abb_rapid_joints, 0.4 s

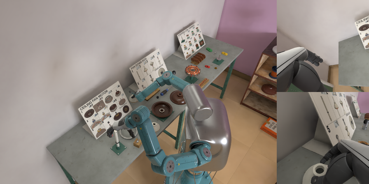R joints 88 52 -108 86 -142 87 -5, 572 -493 51, 59 -25 -77, -40 -92 -1, 22, tips 15 21 124, 15 72 125, 6 43 74. L joints 131 36 -60 71 77 -115 31, 496 276 544, 0 0 -100, -100 0 0, 96, tips 15 12 123, 21 -106 124, 4 -106 125. Torso joints 306. Base. Camera 292 901 1488, 12 -70 -70, -99 -13 -4
T_ROB_R: MoveAbsJ [88.3,52.4,-108.3,85.6,-142.4,87.3,-4.6], vmax, fine, tool0;
T_ROB_R: g_MoveTo 22.2;
T_ROB_R: Set_thumb [15.4,20.6,124.1];
T_ROB_R: Set_index [15.4,72.5,125.3];
T_ROB_R: Set_middle [6.1,43.1,73.6];
T_ROB_L: MoveAbsJ [130.6,36.1,-59.9,70.8,77.1,-115.1,31.1], vmax, fine, tool0;
T_ROB_L: g_MoveTo 96.0;
T_ROB_L: Set_thumb [15.2,12.0,123.1];
T_ROB_L: Set_index [21.2,-105.7,124.2];
T_ROB_L: Set_middle [4.1,-106.2,125.3];
Set_torso [306.0];
Set_base [0.0,0.0,0.0];

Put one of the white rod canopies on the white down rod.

T_ROB_R: MoveAbsJ [88.2,52.2,-108.3,85.1,-142.4,87.1,-4.6], vmax, fine, tool0;
T_ROB_R: g_MoveTo 3.8;
T_ROB_R: Set_thumb [15.5,25.4,124.3];
T_ROB_R: Set_index [15.5,66.0,124.4];
T_ROB_R: Set_middle [6.1,43.2,74.6];
Set_base [0.1,0.0,0.0];
